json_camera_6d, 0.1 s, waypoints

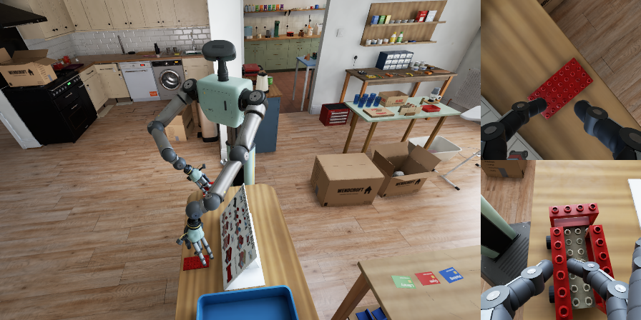R -203 148 1395, 66 55 51, 16 56 -81, 11, tips 0 -16 144, 23 86 142, 0 13 146, -23 86 142. L -226 421 1027, -13 89 43, -79 -36 50, 29, tips 0 24 144, 23 -103 129, 0 -23 146, -23 -103 129. Base. Camera 1883, -3 -79 -61
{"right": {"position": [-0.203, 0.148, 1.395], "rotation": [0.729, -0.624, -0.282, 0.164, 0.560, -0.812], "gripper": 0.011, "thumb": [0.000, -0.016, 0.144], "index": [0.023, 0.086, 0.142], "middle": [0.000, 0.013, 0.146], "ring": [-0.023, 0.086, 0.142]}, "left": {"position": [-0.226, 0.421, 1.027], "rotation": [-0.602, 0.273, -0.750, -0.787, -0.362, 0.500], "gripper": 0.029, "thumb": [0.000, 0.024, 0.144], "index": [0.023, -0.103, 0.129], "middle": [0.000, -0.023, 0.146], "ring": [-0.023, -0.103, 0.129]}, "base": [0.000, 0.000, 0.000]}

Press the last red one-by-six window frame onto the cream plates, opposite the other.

{"right": {"position": [-0.203, 0.147, 1.394], "rotation": [0.736, -0.616, -0.279, 0.159, 0.559, -0.814], "gripper": 0.012, "thumb": [0.000, -0.016, 0.144], "index": [0.023, 0.090, 0.140], "middle": [0.000, 0.013, 0.146], "ring": [-0.023, 0.090, 0.140]}, "left": {"position": [-0.225, 0.422, 1.028], "rotation": [-0.602, 0.273, -0.750, -0.787, -0.362, 0.500], "gripper": 0.029, "thumb": [0.000, 0.024, 0.144], "index": [0.023, -0.103, 0.129], "middle": [0.000, -0.023, 0.146], "ring": [-0.023, -0.103, 0.129]}, "base": [0.000, 0.000, 0.000]}
